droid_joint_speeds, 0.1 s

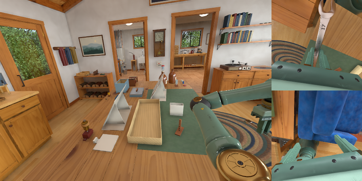R joints 137 48 -100 98 159 -127 92, 504 -253 269, 0 0 -100, 6 -100 0, 110. L joints 124 75 -85 108 159 -143 -7, 445 399 227, 1 0 -100, -99 17 -1, 16. Torso joints 210. Base. Camera -186 91 630, 15 92 -36, 98 -19 -8

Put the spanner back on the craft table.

[0.00, 0.00, 0.00, 0.00, 0.00, 0.00, 0.00, 0.00, 0.00, 0.00, 0.00, 0.00, 0.00, 0.00, 0.00, 1.00, 0.000, 0.022, -0.005, 0.01]
